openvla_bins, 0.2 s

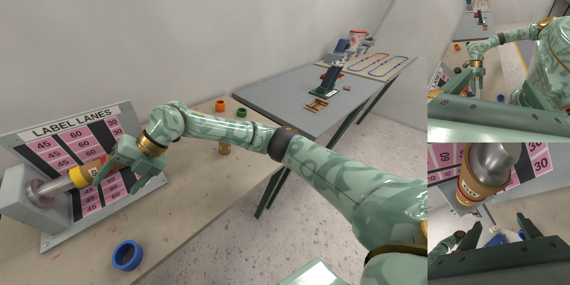R -235 103 374, -67 74 12, 61 45 65, 76. L -245 21 98, 74 8 67, 38 77 -51, 110. Base. Camera 449, 0 -73 -68

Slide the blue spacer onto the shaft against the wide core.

131 139 124 153 124 113 176 128 128 128 128 128 128 255 128 128 128
